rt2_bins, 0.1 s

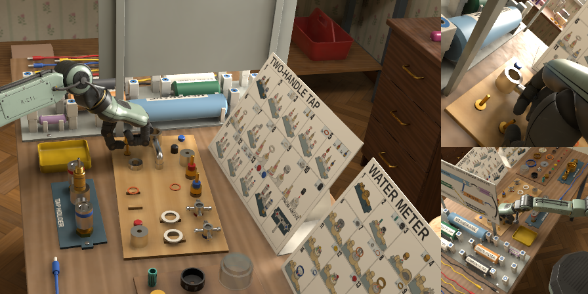R 548 358 30, 6 2 -100, 94 34 6, 7, tips 22 37 129, 24 75 131, 8 52 90, -13 48 80. Base. Camera 620 -978 929, 10 83 -55, 99 -6 9

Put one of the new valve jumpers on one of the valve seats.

0 128 128 127 128 128 128 253 128 128 128 128 128 128 128 128 128 128 128 128 128 128 128
